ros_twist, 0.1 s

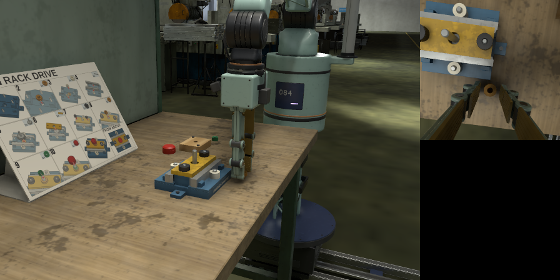R 941 72 35, 0 0 -100, -100 0 0, 46. Base. Camera 1848 387 401, -87 -39 -30, -41 91 1

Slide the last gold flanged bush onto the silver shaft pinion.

twist: {linear: {x: 0.000, y: 0.000, z: 0.000}, angular: {x: 0.00, y: 0.00, z: 0.00}}
gripper: {position: 0.019}
cmd_vel: {linear: {x: 0.000, y: 0.000}, angular: {z: 0.00}}
